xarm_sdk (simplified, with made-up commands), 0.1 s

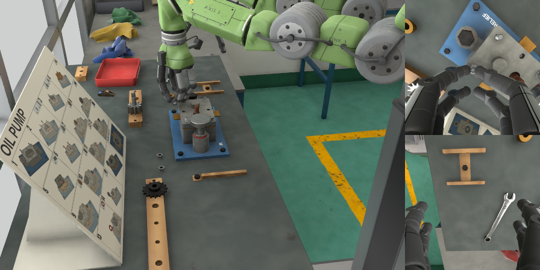R 445 -433 111, 0 0 -100, 100 1 0, 126, tips 18 -74 147, 18 74 146, -18 74 147, -18 -75 147. L 535 -153 92, 0 0 -100, -59 80 0, 5, tips 18 10 146, 18 -10 146, -18 -10 146, -18 10 146. Base. Camera 584 834 606, -10 -84 -54, -99 12 -2
right.set_servo_cartesian([444.8, -433.0, 110.6, -179.8, 0.0, 90.5])
right.set_gripper_position(850)
right.move_thumb(18.4, -74.1, 146.8)
right.move_index(18.4, 73.9, 146.5)
right.move_middle(-18.4, 73.6, 146.6)
right.move_ring(-18.4, -74.5, 146.8)
left.set_servo_cartesian([534.9, -152.8, 92.1, 180.0, -0.2, -143.5])
left.set_gripper_position(31)
left.move_thumb(18.1, 10.2, 145.8)
left.move_index(18.4, -10.4, 145.9)
left.move_middle(-18.4, -10.0, 146.1)
left.move_ring(-18.4, 9.7, 146.1)
base.move(0.0, 0.0, 0.0)

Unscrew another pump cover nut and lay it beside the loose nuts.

right.set_servo_cartesian([444.7, -432.7, 110.7, -179.8, 0.0, 90.5])
right.move_thumb(18.4, -74.3, 146.0)
right.move_index(18.4, 73.5, 146.7)
right.move_middle(-18.4, 74.5, 146.9)
right.move_ring(-18.4, -74.4, 146.9)
left.set_servo_cartesian([538.5, -161.0, 92.2, 180.4, -0.2, -173.0])
left.set_gripper_position(62)
left.move_thumb(18.1, 12.1, 146.2)
left.move_index(18.4, -12.4, 146.9)
left.move_middle(-18.4, -12.4, 146.8)
left.move_ring(-18.4, 12.0, 146.8)
base.move(0.1, 0.1, 0.0)
